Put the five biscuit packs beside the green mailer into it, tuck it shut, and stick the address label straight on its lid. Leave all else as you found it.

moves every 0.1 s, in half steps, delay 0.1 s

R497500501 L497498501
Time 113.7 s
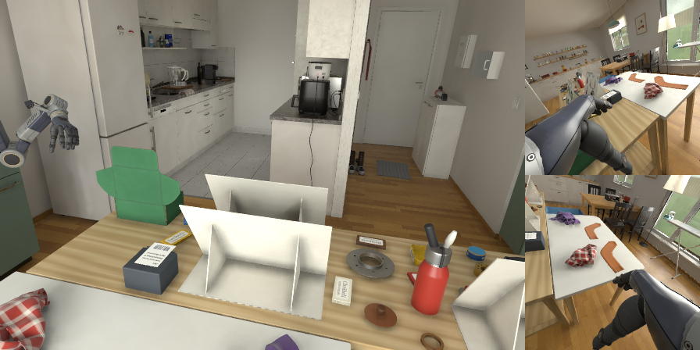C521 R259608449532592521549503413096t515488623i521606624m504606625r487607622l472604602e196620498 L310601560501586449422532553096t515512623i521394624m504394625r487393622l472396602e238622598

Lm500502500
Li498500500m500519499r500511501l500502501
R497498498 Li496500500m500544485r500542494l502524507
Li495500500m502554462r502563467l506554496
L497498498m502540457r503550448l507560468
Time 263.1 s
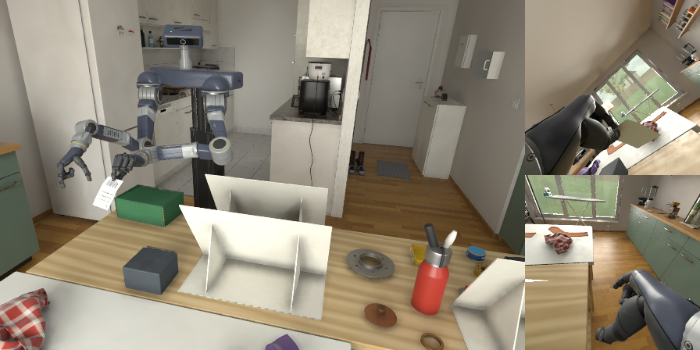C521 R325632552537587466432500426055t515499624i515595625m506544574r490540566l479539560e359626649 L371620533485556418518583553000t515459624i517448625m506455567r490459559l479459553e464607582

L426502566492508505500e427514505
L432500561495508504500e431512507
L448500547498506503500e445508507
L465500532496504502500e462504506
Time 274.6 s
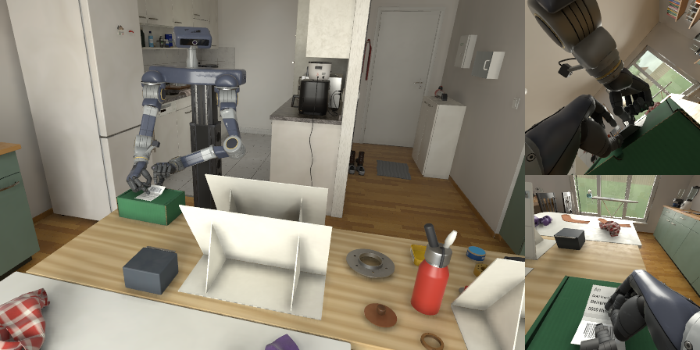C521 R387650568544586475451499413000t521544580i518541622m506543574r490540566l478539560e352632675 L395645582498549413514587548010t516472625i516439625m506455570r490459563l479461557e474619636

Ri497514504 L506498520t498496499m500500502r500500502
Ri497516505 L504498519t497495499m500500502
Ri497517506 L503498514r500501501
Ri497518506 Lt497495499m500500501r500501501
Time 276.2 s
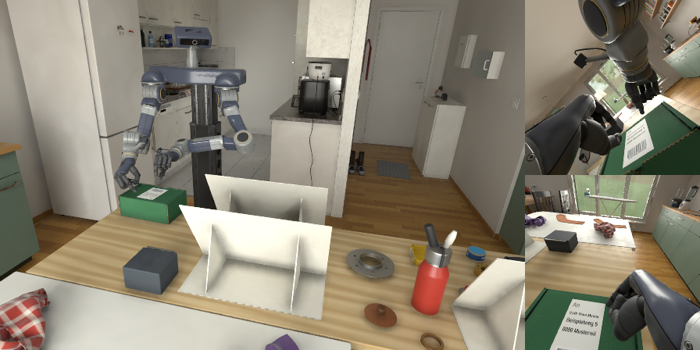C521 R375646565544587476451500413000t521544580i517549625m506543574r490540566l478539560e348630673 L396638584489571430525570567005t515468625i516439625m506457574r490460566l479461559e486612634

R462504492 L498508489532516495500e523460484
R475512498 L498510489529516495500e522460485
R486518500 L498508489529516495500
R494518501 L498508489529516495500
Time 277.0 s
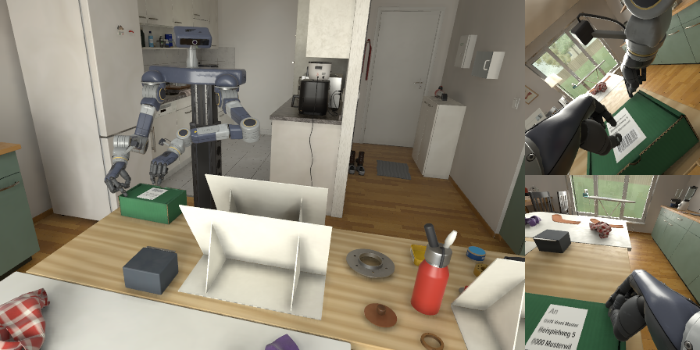C521 R367649563544586475451499413000t521544580i517547624m506543574r490540566l478539560e346629674 L394642581484594470545534582005t515468625i516439625m506457574r490460566l479461559e493595628

L501500498
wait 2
Ri499503501
hold
Ri499504501
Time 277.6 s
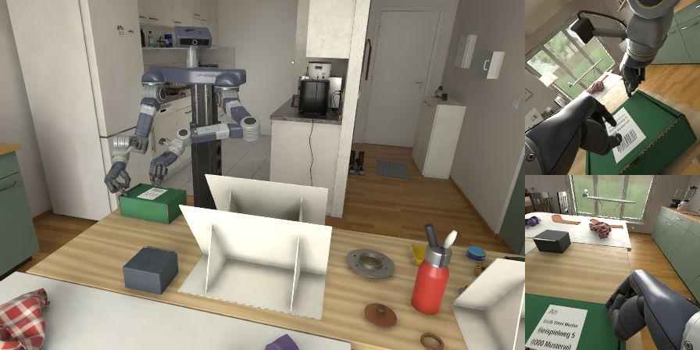C521 R367649562544586474451499413000t521544580i517546624m506543574r490540566l478539560e346629674 L394643580484594472546533583005t515468625i516439625m506457574r490460566l479461559e493594627

L500502500
hold
hold
Ri499505502
hold
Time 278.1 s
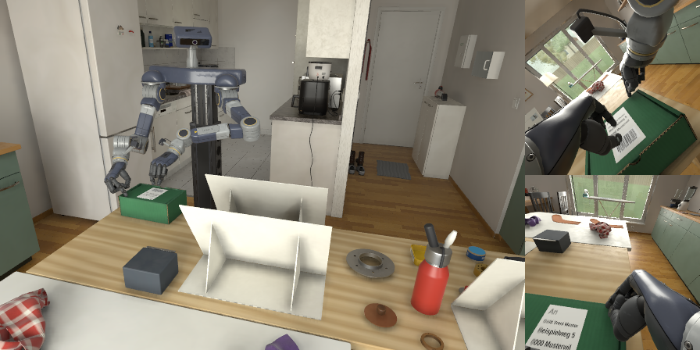C521 R367650562544586474451499413000t521544580i518546624m506543574r490540566l478539560e346629674 L394643580484594472546533583005t515468625i516439625m506457574r490460566l479461559e493594627

Ri499506502 Lt504498500i499496501m500500501
Lt527486496i499474501m499500514r500501505l500500502
Lt545469484i501449494m497471546r499491535l500501514
Lt544454469i506433477m496418544r494449554l493478540
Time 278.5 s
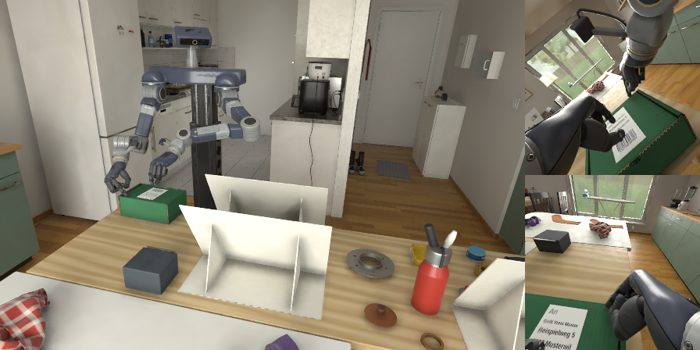C521 R367649563544586474451499413000t521544580i517547624m506543574r490540566l478539560e346629674 L394643580484594472546533583006t533460623i515422627m506457584r490461570l478462561e493594627

Ri499506502 Lt520448458i509450475m497399513r493405530l483435536
Lt495457463i509471479m501426484r494413499l479423511
Lt490476479i506489490m502471483r498452482l487442486
Lt492490491i503495495m502490491r500486489l497479487
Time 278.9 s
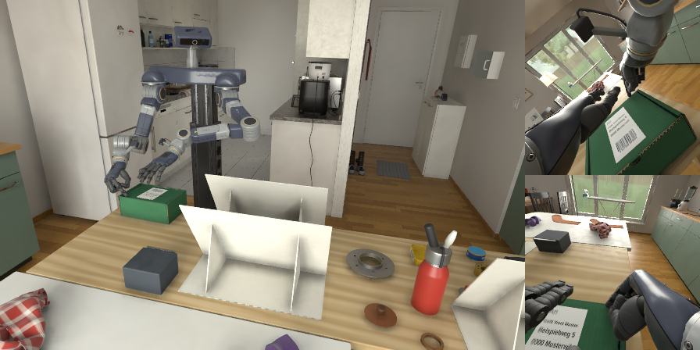C521 R367649563544586474451499413000t521544580i517547624m506543574r490540566l478539560e346629674 L394643580484594472546533583029t563402577i525360600m503355610r483368609l460393598e493594627

Ri499507502 Lt495496498m501493493r500492492l501492493
R502516504 L498510499t496498500m500495495r500494494l501496496
R502518504 L498532496t497500502r500495496e494512501
R502520504 L497552493t499500501e490524505
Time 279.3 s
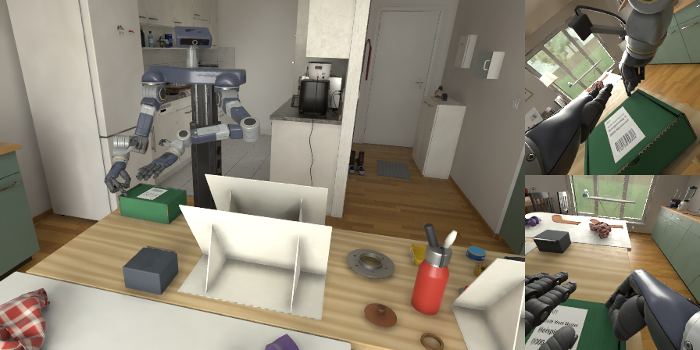C521 R367649563544586474451499413000t521544580i518547624m506543574r490540566l478539560e346629674 L394645580484594471546533583029t556396573i526357597m504347602r483356598l460378586e493595628

Ri498508502 L495566490l500499499e486536510
L495566490e485538512
L495558492t501500500e488534511
L498544496e492526509
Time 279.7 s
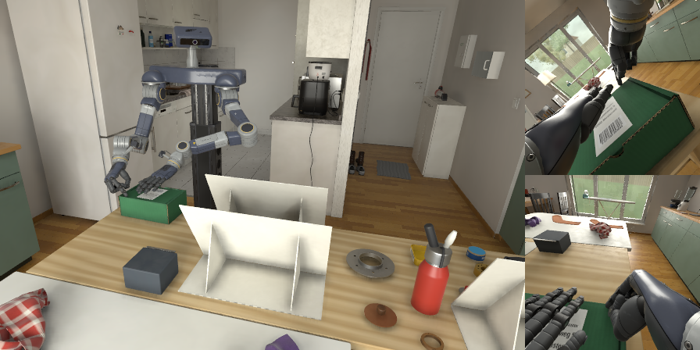C521 R367650562544586474451499413000t521544580i518546624m506543574r490540566l478539560e346629674 L393659578484595472546533583029t556396574i526357597m504347602r483355598l460377585e490601629

Ri498509503 L498530499t501501500
Ri498510503 L500522500t499500500
L500520500t498499500
L503518507r500499499
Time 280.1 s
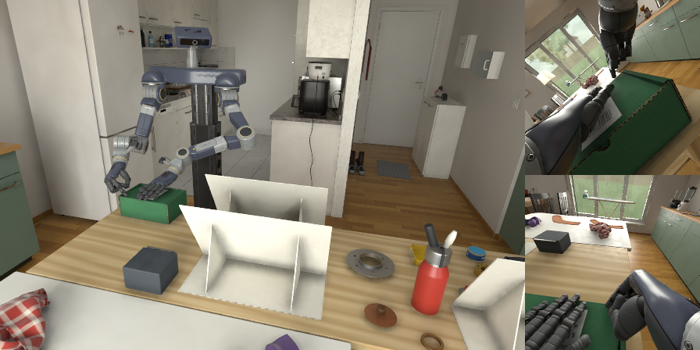C521 R367649563544586474451499413000t521544580i517547624m506543574r490540566l478539560e346630674 L393665577483594471546534582031t557397574i526356596m504345601r483354596l460377585e489606631

L508516520t498499500
L512512532r499501501
L513510539t501501500m500505506
L513510539t501500500i501504505m501506506r500503503e514504512
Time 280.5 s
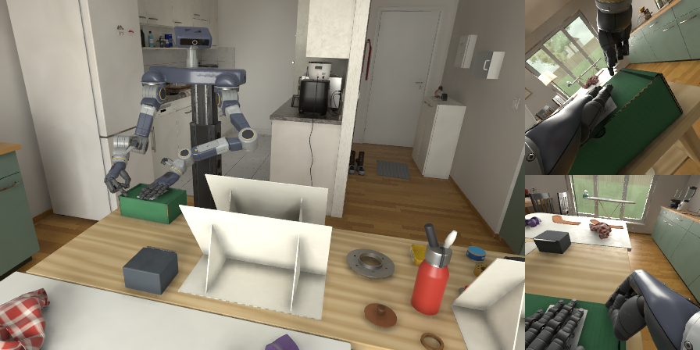C521 R367649563544586474451499413000t521544580i517547624m506543574r490540566l478539560e346630674 L395666581483594470546535582032t555396574i526354593m504343597r482352594l460377585e491609634

L514510538i501504505m501506507r500504504e513502509
L514512538i501505505e514504512
L513512539i500505505m501504505r500504503
L513512539m500506507r500503502
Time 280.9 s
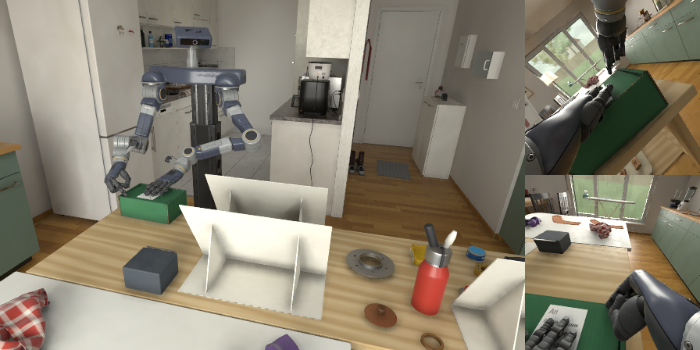C521 R367649563544586474451499413000t521544580i517547624m506543574r490540566l478539560e346629674 L397666589483593469546536582031t556396574i527356595m504344599r482354596l460377585e494611638

R502520504 L513514539i500504505m500507507r501504503
L514514538i500504505m500507507r501502500
L514514538m500507507r501502501
L514514538m500506507r500500498e512500508
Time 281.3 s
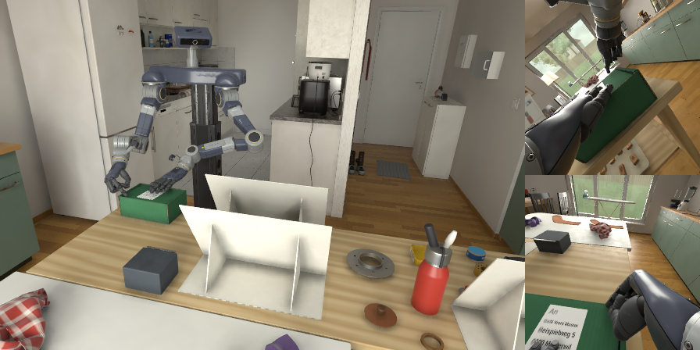C521 R367649563544586474451499413000t521544580i517547624m506543574r490540566l478539560e346629674 L400666596482593469546536581030t556396574i527356596m504345599r482354596l460377585e498614642

Ri498510503 L513514535r500502499e509498504
L510498528i500505506r500502500
L508470517m501507508r500502501
R502508504 L517444507m501507508r500500502
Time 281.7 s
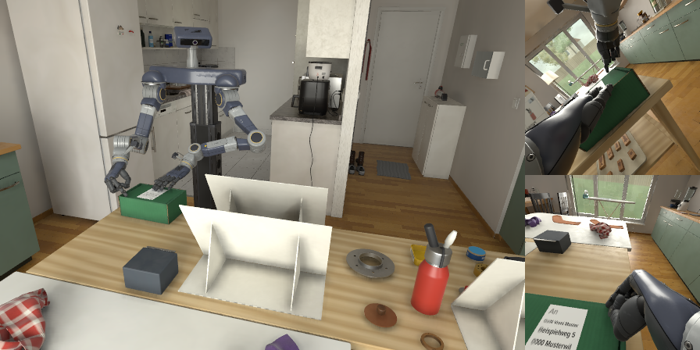C521 R367649563544586474451499413000t521544580i517547624m506543574r490540566l478539560e346630674 L402665602483594470545535582028t556396574i527358599m504347602r482356595l460377585e501614645

R502490504i498511503 L539422499i500499499m500501501e539440487
R495464511 L558418495i500497496m500496496r500501503e558426499
R484438528i500499500 L571424494i500497496r500502503e568420516
R473434549i501493498 L577428495i500498497m500497496r500500502e571416530
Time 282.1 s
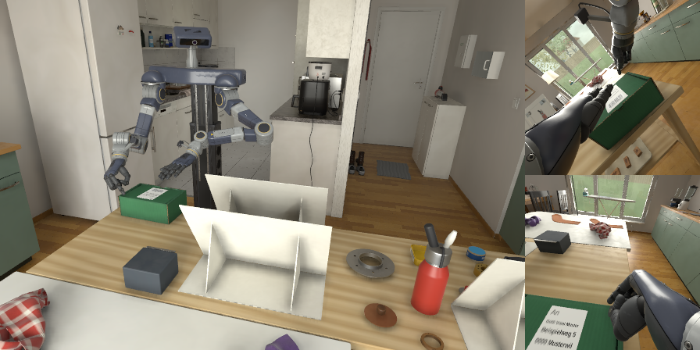C521 R366644564544587476451500413000t521544580i516557627m506543574r490540566l478539560e346629673 L412649601483594471546533583027t556396574i527358599m505349604r482356597l460377585e509603644

R464444562i501492498 L578430494r500499500e569408538
R460454565 L567442493r500499499
R460462562 L547458495r500498498
R463468552 L528476497r500497497
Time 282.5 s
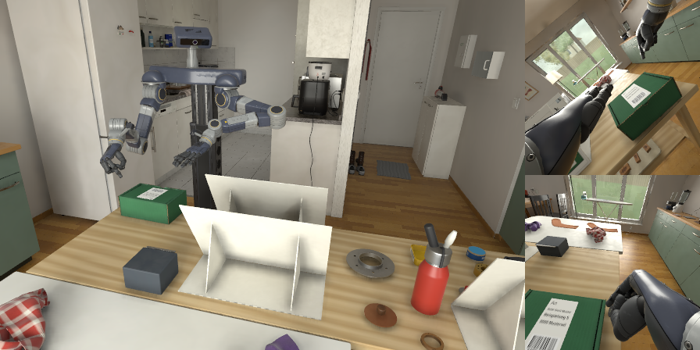C521 R358633577543587475451499413000t521544580i517549625m506543574r490540566l478539560e342631678 L428635600484594471546533583029t556396574i527357597m505347602r483357600l460377585e524584652

R475476539i500499500
R485486523 L502498501r500498497
Lr500499499
R498498503 Lr500501501
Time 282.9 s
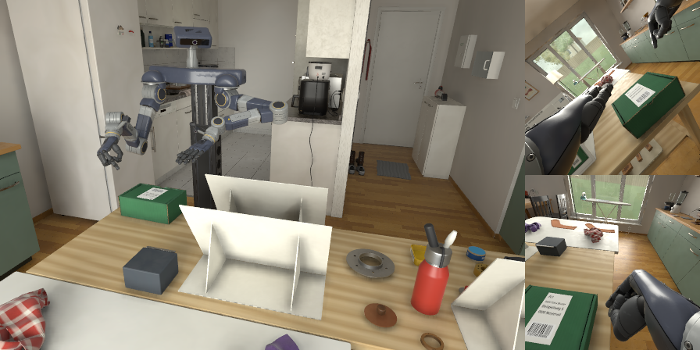C521 R353628584544587475451500413000t521544580i517548624m506543574r490540566l478539560e341633681 L430633599484594472546533583029t556396574i527357597m505347602r482354596l460377585e526579655

hold
Lr500501500
Rt500500502i500503501 Lr499500500
Rt499498518i499517504m500501511r500499505l500500501 Lr500500499
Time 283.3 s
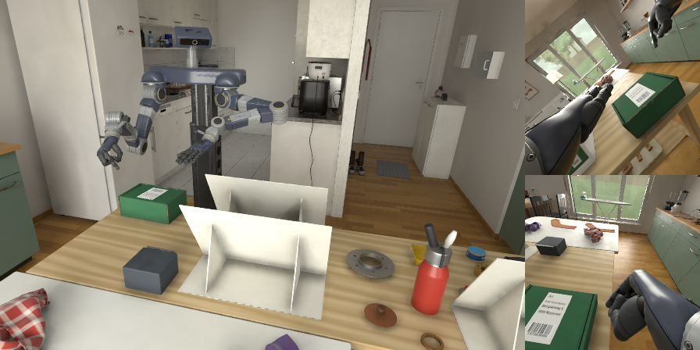C521 R353628584544587476451500413000t521544580i517548625m506543574r490540566l478539560e341633681 L430633599484594472546533583029t556396574i527357597m505347602r483355597l460377585e526579655

Rt497481538i500535504m498514534r499502526l501497514
Rt496458540i502543501m498537547r498529551l499510538
Rt496449523i504538497m498557536r498557548l495543545
Ri504526495m500542515r499557526l493562527 Lr500500501
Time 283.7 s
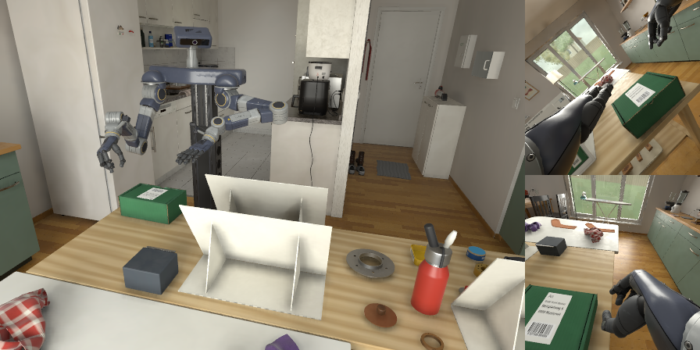C521 R353628584544587476451500413046t517516623i518587629m504567619r489553610l477540590e341633681 L430633599484594472546533583029t556396574i527357597m505347602r482355597l460377585e526579655

Rt499483498m500524501r499539504l497548505
Rt500493498m500511499r500518498l498526493
Rl500511495
Rm500504500
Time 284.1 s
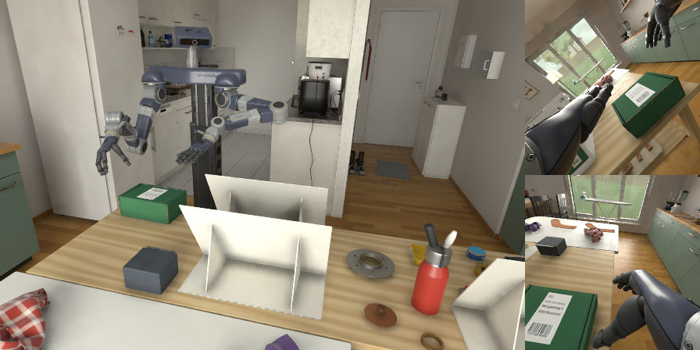C521 R353628584544587476451500413096t515489623i521605624m504604625r488606622l472600604e341633681 L430633599484594472546533583029t556396574i527357597m505347602r483355598l460377585e526579655

hold
hold
hold
hold
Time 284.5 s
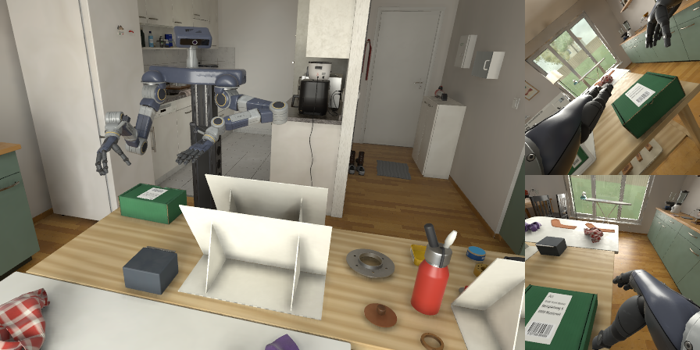C521 R353628584544587476451500413096t515488623i521606624m504606625r488607622l472604602e341633681 L430633599484594472546533583029t556396574i527357597m505347602r483355598l460377585e526579655

hold
hold
hold
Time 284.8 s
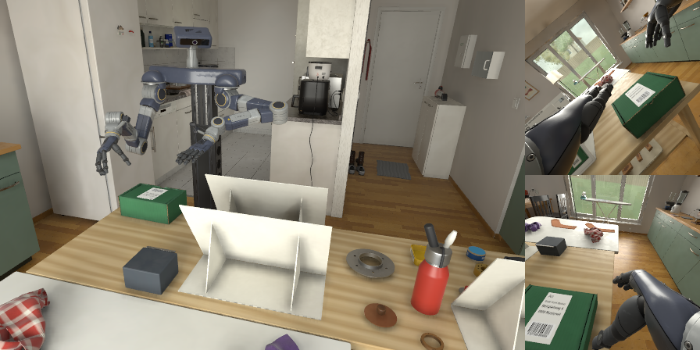C521 R353628584544587476451500413096t515488623i521606624m504606625r488607622l472604602e341633681 L430633599484594472546533583029t556396574i527357597m505347602r483355598l460377585e526579655

hold
hold
hold
hold
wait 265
done
